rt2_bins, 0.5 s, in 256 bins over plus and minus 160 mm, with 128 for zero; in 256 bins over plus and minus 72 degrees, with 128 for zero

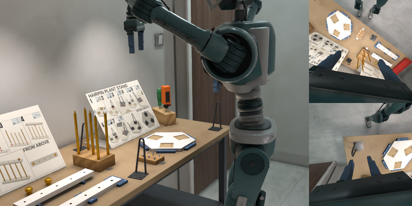R 178 -541 217, 2 17 -99, 17 97 17, 40. L 445 -10 499, 0 0 -100, 0 100 0, 110. Base. Camera -51 1467 647, 27 -93 -24, -96 -27 -4

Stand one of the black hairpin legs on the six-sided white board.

0 119 115 112 128 128 119 163 128 128 128 128 128 128 0 128 128 128
